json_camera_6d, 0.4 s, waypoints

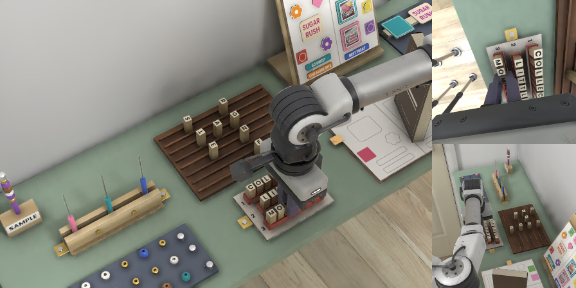R 117 97 1161, 2 61 79, -54 -66 53, 11. Camera 1769, -2 -61 -79
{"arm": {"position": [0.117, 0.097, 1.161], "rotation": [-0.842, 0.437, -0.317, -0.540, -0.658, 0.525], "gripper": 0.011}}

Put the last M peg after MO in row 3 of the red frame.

{"arm": {"position": [0.117, 0.097, 1.161], "rotation": [-0.843, 0.435, -0.316, -0.538, -0.659, 0.526], "gripper": 0.026}}
